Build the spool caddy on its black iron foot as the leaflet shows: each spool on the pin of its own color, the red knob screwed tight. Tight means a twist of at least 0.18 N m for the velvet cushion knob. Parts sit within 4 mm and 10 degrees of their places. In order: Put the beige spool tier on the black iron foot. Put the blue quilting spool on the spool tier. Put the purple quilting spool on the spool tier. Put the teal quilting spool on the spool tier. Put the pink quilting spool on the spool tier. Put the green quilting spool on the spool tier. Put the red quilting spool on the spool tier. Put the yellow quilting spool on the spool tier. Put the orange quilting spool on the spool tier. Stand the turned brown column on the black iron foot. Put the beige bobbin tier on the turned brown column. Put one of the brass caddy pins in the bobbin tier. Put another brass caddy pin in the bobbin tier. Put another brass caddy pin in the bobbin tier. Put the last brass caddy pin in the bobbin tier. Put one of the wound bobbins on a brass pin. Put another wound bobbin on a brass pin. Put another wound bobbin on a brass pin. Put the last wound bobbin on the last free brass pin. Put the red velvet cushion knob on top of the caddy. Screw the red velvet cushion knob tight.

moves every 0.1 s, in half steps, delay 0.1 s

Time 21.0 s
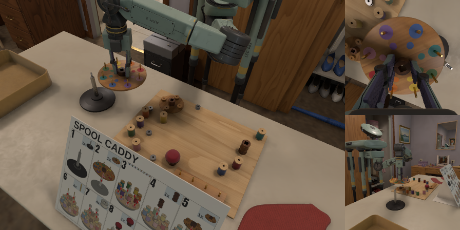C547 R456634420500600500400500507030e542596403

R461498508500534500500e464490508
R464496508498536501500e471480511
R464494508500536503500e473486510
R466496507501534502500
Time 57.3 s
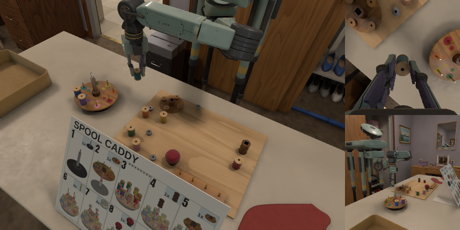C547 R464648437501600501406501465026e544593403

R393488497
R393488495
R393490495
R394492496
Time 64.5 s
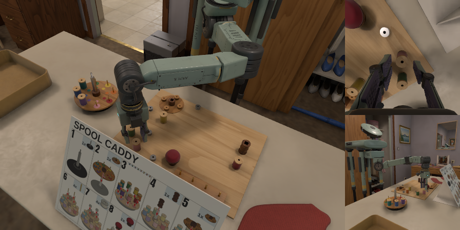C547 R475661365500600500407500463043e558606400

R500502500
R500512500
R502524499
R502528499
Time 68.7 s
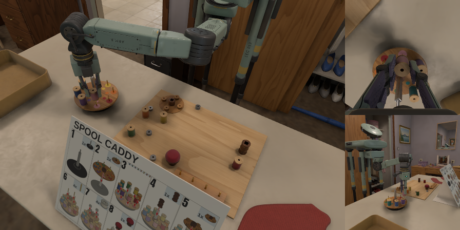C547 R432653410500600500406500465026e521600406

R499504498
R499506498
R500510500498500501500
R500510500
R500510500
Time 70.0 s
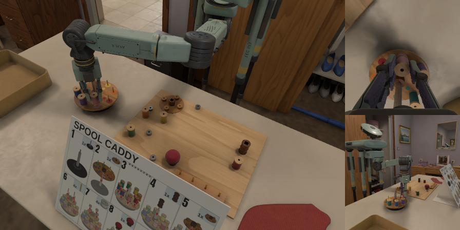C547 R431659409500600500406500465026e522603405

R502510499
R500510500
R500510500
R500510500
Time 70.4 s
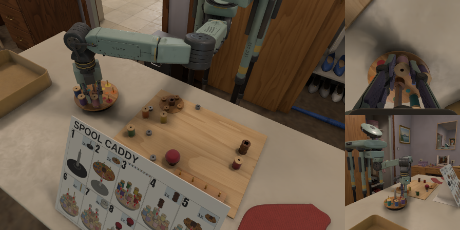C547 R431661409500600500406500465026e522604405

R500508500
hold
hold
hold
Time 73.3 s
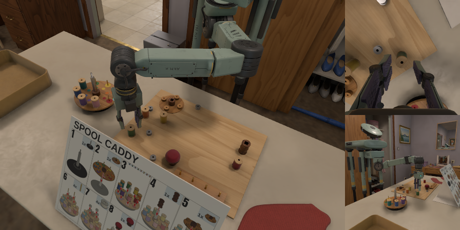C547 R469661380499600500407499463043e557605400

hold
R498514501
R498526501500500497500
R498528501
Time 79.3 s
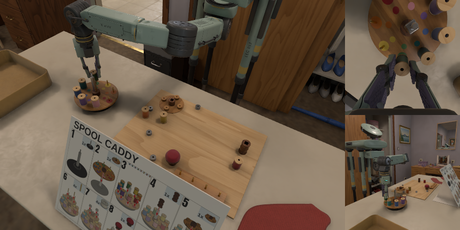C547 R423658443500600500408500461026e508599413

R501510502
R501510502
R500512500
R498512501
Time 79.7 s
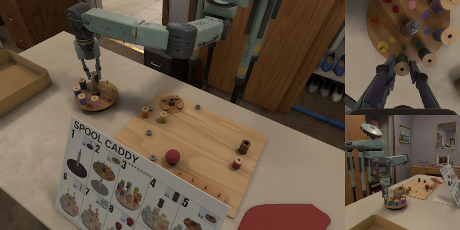C547 R423660443500600500408500461026e508600412

R498512501
hold
R500504500501500502500
hold
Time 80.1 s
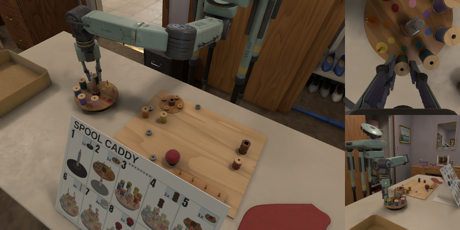C547 R423662443500600500408500461026e508600412

hold
hold
R500500500500500500510
hold
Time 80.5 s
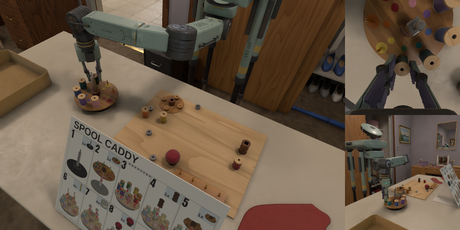C547 R423662443500600500408500461027e508600412

hold
R500500500
hold
hold
R502480499
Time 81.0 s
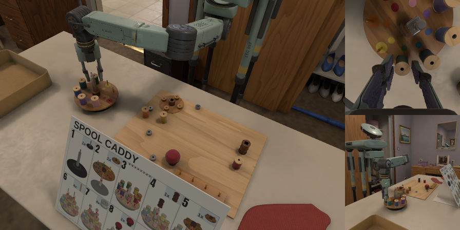C547 R423662444500600500408500461036e508600412

R508456497500500500507
R526434489
R547428479
R569440466
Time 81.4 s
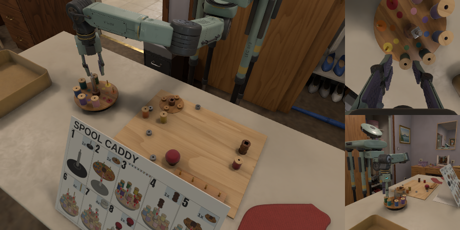C547 R428650441500600500408500461043e514594411

R586460459
R597480453
R597494453
R600504454
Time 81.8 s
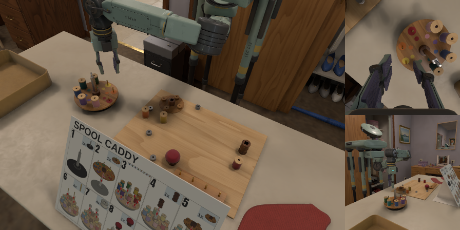C547 R451645431499600500408499461043e535591405

R598508455
R599510452
R599510452
R599510449
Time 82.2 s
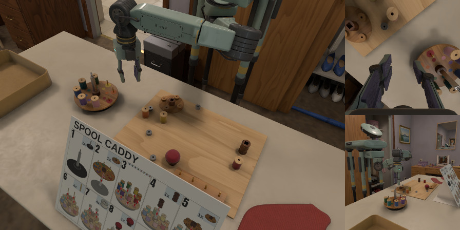C547 R469646422499600500408499461043e558594403

R595510447
R596510445
R594510443
R592510440
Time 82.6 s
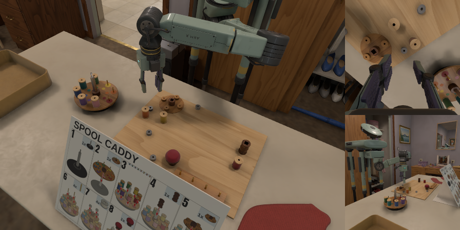C547 R490648411499600500408499461043e580599406

R588510438
R587510436
R587508436
R585508433
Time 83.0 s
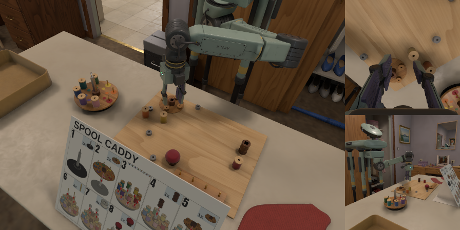C547 R511650395499600501408500461043e597604413

R584510431
R582510429e548494537
R580510426e541478537
R577506426e530486528
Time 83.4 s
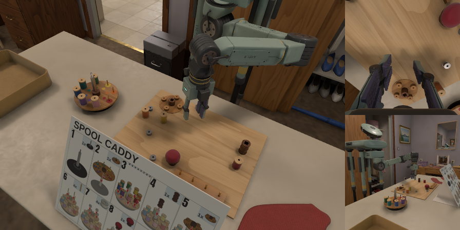C547 R527652382500600501408500461043e608605421

R577508426
R577510426
R576510424
R576512424
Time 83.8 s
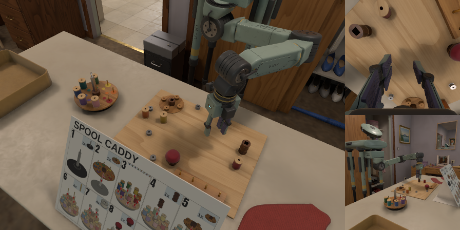C547 R544654366500600501408500461043e612607424

R572516429
R565518437
R550520450
R532522465
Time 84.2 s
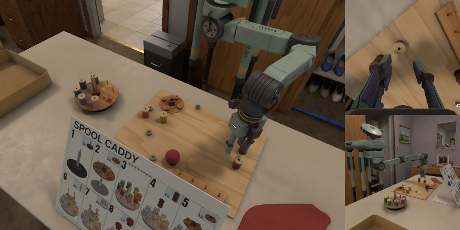C547 R558658353500600501408500461043e612609423

R513522484
R504514495
hold
hold
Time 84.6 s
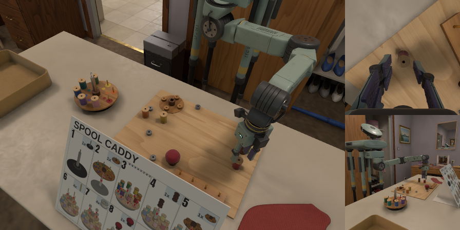C547 R560661350500600501408500461043e612611423

hold
R496512498
R495522496
R495526496
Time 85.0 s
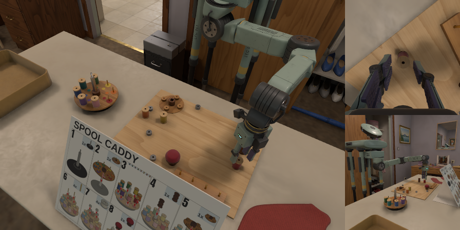C547 R560663350500600500408500461043e612612423

R499524498498500501500
R500520500
R500516500
R500510500
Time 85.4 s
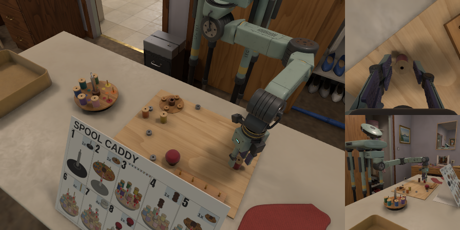C547 R560667350500600500408500461043e612614423

hold
hold
R500500500500500500477
hold
hold
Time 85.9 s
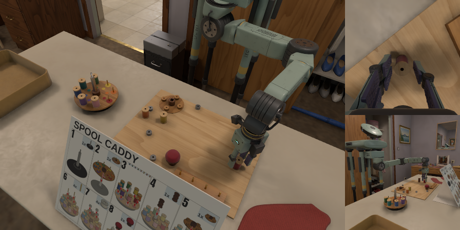C547 R560668350500600500408500461042e613614423

hold
hold
hold
hold
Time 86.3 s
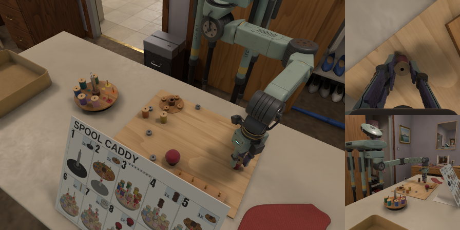C547 R560668350500600500408500461027e613614423

hold
R500500500500500500492
hold
hold
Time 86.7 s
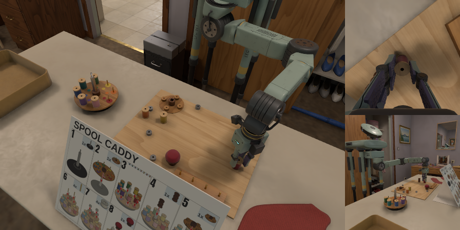C547 R560668350500600500408500461026e613614423

hold
hold
R489486505
R474474516
R450470530
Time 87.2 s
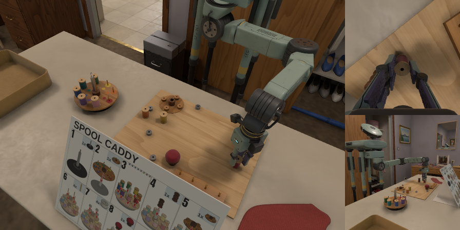C547 R557665351500600500408500461026e612613423

R428474541
R413478550
R411482551
R409486552
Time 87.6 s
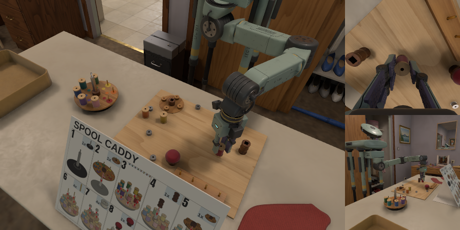C547 R540660361500600499408500461026e608609420

R412486552501498502500
R408486553
R406488554
R409490552
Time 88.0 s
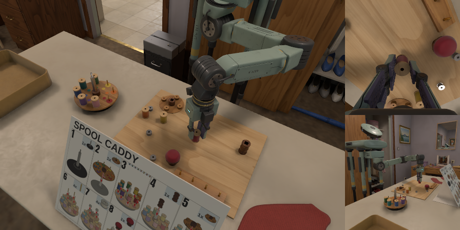C547 R520658372500600499408500460026e600606414

R408488553
R411486554
R408488553500500500500
R408488553
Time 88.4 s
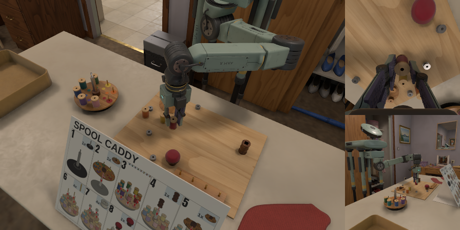C547 R500655384500600499408500460026e587603408

R409488552
R408488553501498502500
R409488552
R411488551
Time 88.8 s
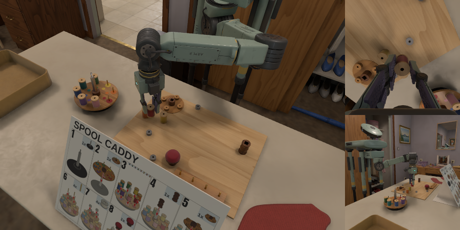C547 R480652395500600500409500459026e570600403

R411488554
R411488554
R408488553
R411492551
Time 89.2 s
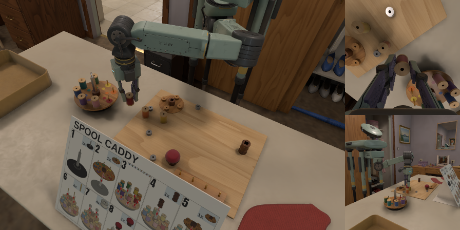C547 R461650406500600500409500459026e551597402

R412494552
R424500544
R439506536
R463514521
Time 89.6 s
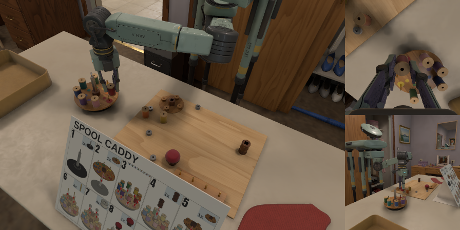C547 R444650415500600500409500459026e534596404

R481518511
R492512503
hold
hold
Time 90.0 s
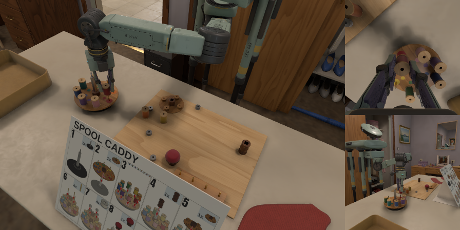C547 R442652417500600500409500459026e531597404

hold
R501502502
R502504503
R502506503
R501508502
R503510500
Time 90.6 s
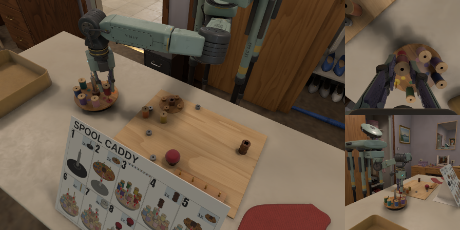C547 R442653417500600500409500459026e531598404

R502510499
R500510500
R500512500
R500512500
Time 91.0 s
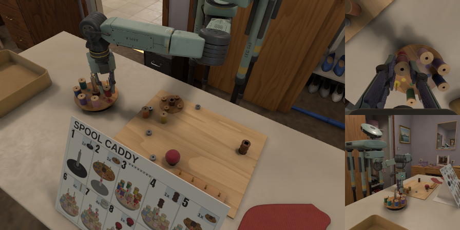C547 R442655417500600500409500459026e532599404

R500510500
R500510500
R500512500
R500512500
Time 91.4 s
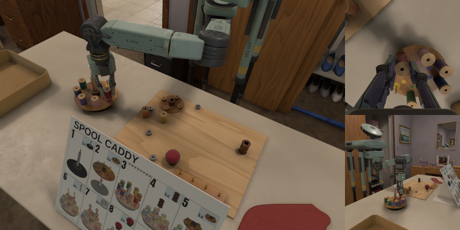C547 R442658417500600500409500459026e532600403

R500510500
R500510500
R500510500
R500510500
